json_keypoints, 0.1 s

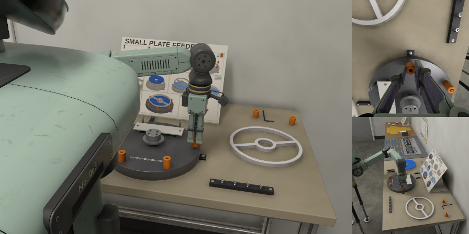R 664 -230 80, 0 0 -100, -100 1 0, 20. Base. Camera -221 -300 589, 88 13 -45, 17 -98 4
{"arm": {"points": [664.2, -230.5, 199.7, 684.1, -230.6, 79.7, 644.2, -230.3, 79.7]}, "base": [0.0, 0.0, 0.000]}

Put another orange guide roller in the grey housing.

{"arm": {"points": [664.3, -230.3, 188.7, 681.3, -230.6, 68.7, 647.0, -230.4, 68.7]}, "base": [0.2, 0.1, 0.000]}
